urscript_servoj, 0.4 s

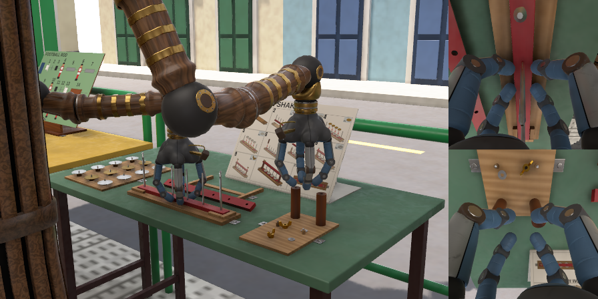R joints 90 24 -89 101 25 -100 -41, 537 -423 113, 0 0 -100, 71 70 0, 39, tips 0 -30 179, 29 0 179, 0 29 179, -29 0 179. L joints 45 8 -95 94 8 -93 95, 420 -68 21, 0 -1 -100, -71 -70 1, 39, tips 0 29 177, 29 -2 177, 1 -29 177, -29 1 177. Torso joints 616. Base. Camera -557 -1135 520, 72 65 -24, 67 -74 -2
servoj([1.5739, 0.4246, -1.5467, 1.7618, 0.4312, -1.7527, -0.7221]) # right
rq_move(204) # right
set_thumb([0.000, -0.030, 0.179]) # right
set_index([0.029, 0.000, 0.179]) # right
set_middle([0.000, 0.029, 0.179]) # right
set_ring([-0.029, 0.000, 0.179]) # right
servoj([0.7883, 0.1353, -1.6600, 1.6402, 0.1386, -1.6193, 1.6546]) # left
rq_move(204) # left
set_thumb([0.000, 0.029, 0.177]) # left
set_index([0.029, -0.002, 0.177]) # left
set_middle([0.001, -0.029, 0.177]) # left
set_ring([-0.029, 0.001, 0.177]) # left
set_torso([0.616])
set_base([0.000, 0.000, 0.0000])

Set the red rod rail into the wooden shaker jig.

rq_move(203) # right
set_index([0.030, 0.000, 0.179]) # right
set_middle([0.000, 0.030, 0.179]) # right
set_ring([-0.030, 0.000, 0.179]) # right
servoj([0.8012, 0.1354, -1.6731, 1.6402, 0.1416, -1.6137, 1.6547]) # left
rq_move(203) # left
set_thumb([0.000, 0.030, 0.177]) # left
set_index([0.030, -0.002, 0.177]) # left
set_middle([0.001, -0.030, 0.177]) # left
set_ring([-0.030, 0.001, 0.177]) # left
set_base([0.000, 0.000, -0.0004])
